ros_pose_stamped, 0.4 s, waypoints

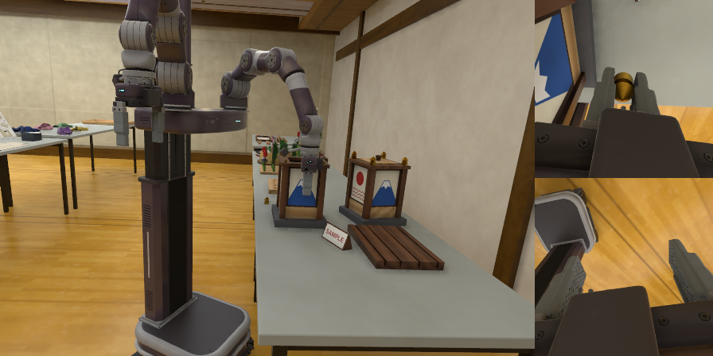R 239 -500 349, 0 0 -100, 0 -100 0, 94. L 489 -14 161, 1 -1 -100, 37 -93 1, 21. Base. Camera 846 -1058 443, -43 88 -22, 89 45 5
right_pose: {position: {x: 0.2389, y: -0.4999, z: 0.3488}, orientation: {x: -1.000, y: 0.000, z: 0.001, w: 0.001}}
right_gripper: {position: 0.0940}
left_pose: {position: {x: 0.4894, y: -0.0136, z: 0.1609}, orientation: {x: 0.982, y: 0.190, z: 0.006, w: 0.004}}
left_gripper: {position: 0.0214}
base: {forward: 0.0000, left: 0.0000, turn_left: 0.000}

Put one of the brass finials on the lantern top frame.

right_pose: {position: {x: 0.2390, y: -0.4998, z: 0.3489}, orientation: {x: -1.000, y: 0.000, z: 0.001, w: 0.001}}
left_pose: {position: {x: 0.4484, y: -0.0116, z: 0.2655}, orientation: {x: 0.976, y: 0.216, z: 0.001, w: 0.001}}
left_gripper: {position: 0.0000}
